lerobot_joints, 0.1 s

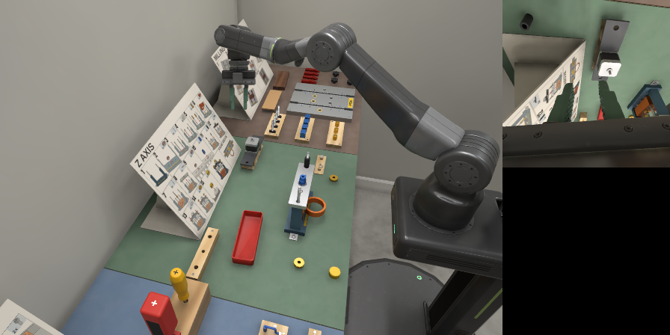R joints 22 71 19 22 104 60, 714 -243 174, -9 43 -90, -98 -19 1, 32. Torso joints 481. Base. Camera 388 728 811, 21 -71 -67, -96 -27 -2
{"j1.pos": 22.1, "j2.pos": 70.8, "j3.pos": 19.1, "j4.pos": 22.1, "j5.pos": 104.4, "j6.pos": 59.6, "grip.pos": 29, "t1.pos": 481.0, "forward.pos": 0.0, "left.pos": 0.0, "turn_left.pos": 0.0}

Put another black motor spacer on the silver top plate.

{"j1.pos": 23.9, "j2.pos": 75.0, "j3.pos": 15.1, "j4.pos": 31.1, "j5.pos": 96.8, "j6.pos": 78.2, "grip.pos": 29, "t1.pos": 481.1, "forward.pos": 0.1, "left.pos": 0.1, "turn_left.pos": 0.0}
